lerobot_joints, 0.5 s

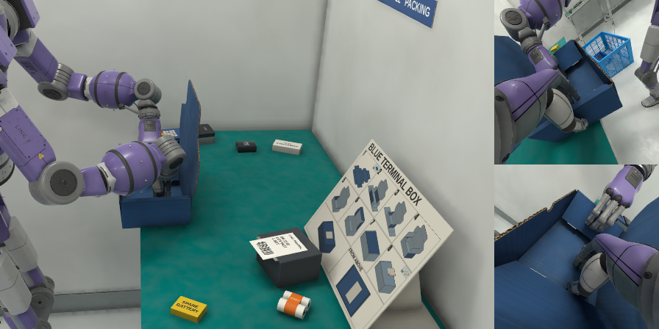R joints 37 14 -38 80 57 -76 -62, 407 -6 838, 1 -4 -100, -4 100 -4, 33, tips 15 23 124, 21 71 125, 4 72 125, -12 73 121. L joints 28 36 -27 94 76 -77 -67, 378 150 874, 1 -5 -100, -3 100 -5, 41, tips 15 -19 124, 21 -75 125, 4 -75 125, -12 -74 122. Torso joints 529. Base. Camera 337 -1369 1646, 20 87 -45, 98 -19 6
{"right_j1.pos": 37.5, "right_j2.pos": 14.0, "right_j3.pos": -38.2, "right_j4.pos": 79.7, "right_j5.pos": 57.2, "right_j6.pos": -76.3, "right_j7.pos": -61.7, "right_grip.pos": 34, "right_thumb_x.pos": 15.3, "right_thumb_y.pos": 23.3, "right_thumb_z.pos": 123.8, "right_index_x.pos": 20.9, "right_index_y.pos": 70.6, "right_index_z.pos": 124.9, "right_middle_x.pos": 3.7, "right_middle_y.pos": 71.5, "right_middle_z.pos": 125.1, "right_ring_x.pos": -12.3, "right_ring_y.pos": 72.7, "right_ring_z.pos": 121.0, "left_j1.pos": 27.8, "left_j2.pos": 36.0, "left_j3.pos": -26.8, "left_j4.pos": 94.1, "left_j5.pos": 76.1, "left_j6.pos": -77.4, "left_j7.pos": -67.3, "left_grip.pos": 42, "left_thumb_x.pos": 15.3, "left_thumb_y.pos": -19.2, "left_thumb_z.pos": 124.2, "left_index_x.pos": 21.0, "left_index_y.pos": -74.9, "left_index_z.pos": 125.2, "left_middle_x.pos": 4.0, "left_middle_y.pos": -74.9, "left_middle_z.pos": 125.2, "left_ring_x.pos": -12.3, "left_ring_y.pos": -74.4, "left_ring_z.pos": 121.5, "t1.pos": 529.1, "forward.pos": 0.0, "left.pos": 0.0, "turn_left.pos": 0.0}

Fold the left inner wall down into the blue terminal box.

{"right_j1.pos": 37.5, "right_j2.pos": 14.0, "right_j3.pos": -38.5, "right_j4.pos": 79.1, "right_j5.pos": 56.5, "right_j6.pos": -76.1, "right_j7.pos": -61.7, "right_grip.pos": 35, "right_thumb_x.pos": 15.4, "right_thumb_y.pos": 22.9, "right_thumb_z.pos": 124.0, "right_index_x.pos": 21.0, "right_index_y.pos": 71.3, "right_index_z.pos": 125.1, "right_middle_x.pos": 3.7, "right_middle_y.pos": 71.1, "right_middle_z.pos": 124.5, "right_ring_x.pos": -12.3, "right_ring_y.pos": 71.8, "right_ring_z.pos": 121.0, "left_j1.pos": 28.4, "left_j2.pos": 36.5, "left_j3.pos": -27.8, "left_j4.pos": 93.7, "left_j5.pos": 74.0, "left_j6.pos": -77.8, "left_j7.pos": -66.8, "left_grip.pos": 38, "left_thumb_x.pos": 15.2, "left_thumb_y.pos": -24.0, "left_thumb_z.pos": 124.2, "left_index_x.pos": 21.0, "left_index_y.pos": -75.2, "left_index_z.pos": 125.2, "left_middle_x.pos": 4.0, "left_middle_y.pos": -74.8, "left_middle_z.pos": 124.8, "left_ring_x.pos": -13.3, "left_ring_y.pos": -73.5, "left_ring_z.pos": 121.6, "t1.pos": 528.6, "forward.pos": 0.1, "left.pos": 0.0, "turn_left.pos": 0.0}
